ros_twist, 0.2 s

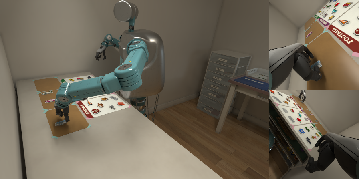R 286 -410 132, 0 0 -100, 76 65 0, 28, tips 16 17 106, 16 77 108, 6 43 74. L 479 360 21, 0 0 -100, -58 81 0, 20, tips 17 -23 107, 17 -71 108, 6 -44 74. Base. Camera 282 1113 535, -20 -89 -41, -98 19 7

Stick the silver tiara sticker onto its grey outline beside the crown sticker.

right_twist: {linear: {x: 0.000, y: 0.000, z: 0.000}, angular: {x: 0.00, y: 0.00, z: 0.00}}
right_gripper: {position: 0.028}
right_thumb: {thumb_x: 0.000, thumb_y: 0.000, thumb_z: 0.000}
right_index: {index_x: 0.000, index_y: 0.000, index_z: 0.000}
right_middle: {middle_x: 0.000, middle_y: 0.000, middle_z: 0.000}
left_twist: {linear: {x: 0.002, y: 0.004, z: -0.005}, angular: {x: -0.01, y: 0.01, z: 0.03}}
left_gripper: {position: 0.020}
left_thumb: {thumb_x: 0.000, thumb_y: 0.000, thumb_z: 0.000}
left_index: {index_x: 0.000, index_y: 0.000, index_z: 0.000}
left_middle: {middle_x: 0.000, middle_y: 0.000, middle_z: 0.000}
cmd_vel: {linear: {x: 0.000, y: 0.000}, angular: {z: 0.00}}
